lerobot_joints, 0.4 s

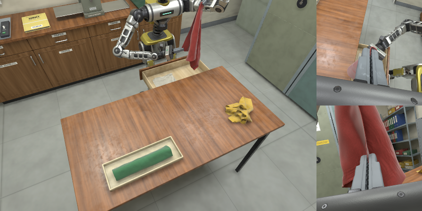R joints 19 44 -47 119 19 16 -153, 417 -28 1021, 47 82 34, 87 -49 -1, 2. L joints 104 23 -39 67 -66 102 -25, 449 69 1337, 0 -79 -61, -100 0 0, 2. Torso joints 393. Base. Camera 1453 -721 1845, -58 28 -76, 43 90 1
{"right_j1.pos": 19.0, "right_j2.pos": 44.4, "right_j3.pos": -47.3, "right_j4.pos": 118.6, "right_j5.pos": 18.8, "right_j6.pos": 16.2, "right_j7.pos": -153.3, "right_grip.pos": 2, "left_j1.pos": 103.6, "left_j2.pos": 23.4, "left_j3.pos": -38.8, "left_j4.pos": 66.9, "left_j5.pos": -66.3, "left_j6.pos": 102.4, "left_j7.pos": -24.7, "left_grip.pos": 2, "t1.pos": 392.6, "forward.pos": 0.0, "left.pos": 0.0, "turn_left.pos": 0.0}

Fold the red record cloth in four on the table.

{"right_j1.pos": 29.9, "right_j2.pos": 55.1, "right_j3.pos": -53.3, "right_j4.pos": 120.4, "right_j5.pos": 19.3, "right_j6.pos": 15.5, "right_j7.pos": -144.0, "right_grip.pos": 0, "left_j1.pos": 103.8, "left_j2.pos": 24.1, "left_j3.pos": -39.3, "left_j4.pos": 65.0, "left_j5.pos": -66.4, "left_j6.pos": 104.6, "left_j7.pos": -26.5, "left_grip.pos": 0, "t1.pos": 392.6, "forward.pos": 0.0, "left.pos": 0.0, "turn_left.pos": 0.0}
